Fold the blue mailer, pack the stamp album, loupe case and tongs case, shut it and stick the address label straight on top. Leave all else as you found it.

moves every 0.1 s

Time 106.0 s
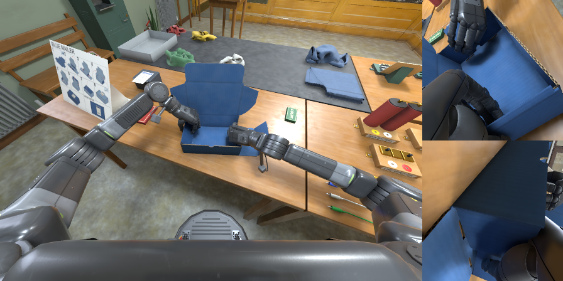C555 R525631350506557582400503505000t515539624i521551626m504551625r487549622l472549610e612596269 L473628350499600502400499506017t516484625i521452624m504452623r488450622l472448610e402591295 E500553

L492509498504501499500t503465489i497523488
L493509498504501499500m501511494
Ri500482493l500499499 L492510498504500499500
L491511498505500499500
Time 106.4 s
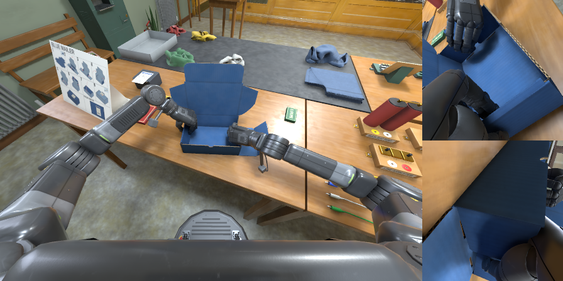C555 R525631350506557582400503505000t515539624i519551626m503551625r487550622l472549610e611596269 L472629350500600509400499507011t516480623i521454624m504454625r488453622l472451610e399592292 E500553

L491511498506500499500i497522487m501513492r500499500
Ri499485494 L490511498505500500500t503469490i497519489m501510494r500500499
L490511499504500500500
hold
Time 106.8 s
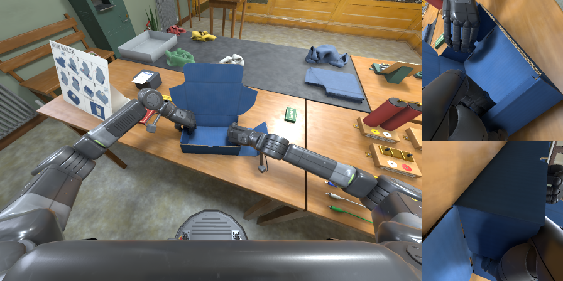C555 R525631350506557582400503505000t515539624i521552626m503551625r487550622l472549609e611596269 L470629350501598517400500507009t515477623i521453624m503453625r488452622l472451610e396593290 E500553

hold
Rl499499500
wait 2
L493510499503500499500t502474493i497518491m502510495
L493510499508500498500t502480495i498515493m502508496
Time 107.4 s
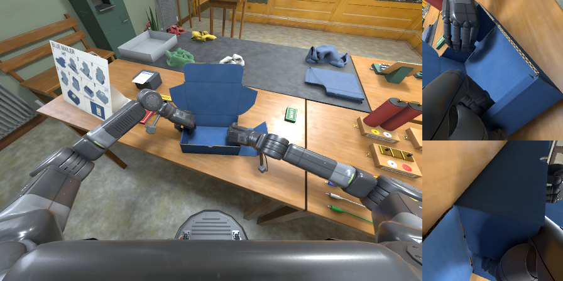C555 R525631350506557582400503505000t515539624i521552626m503551625r487550622l471549609e611596269 L470629350502598520400500507009t515476623i521453625m504453625r487452622l472451610e395593289 E500553

L493509498515501496500t501484497i498514494m501508496
L493508498520502494500t501487498i498513494m500507496r501503499
L492507498524503493500t501489498i499512495
L493506499526503492500t501490498i499510496m500506497r500501499
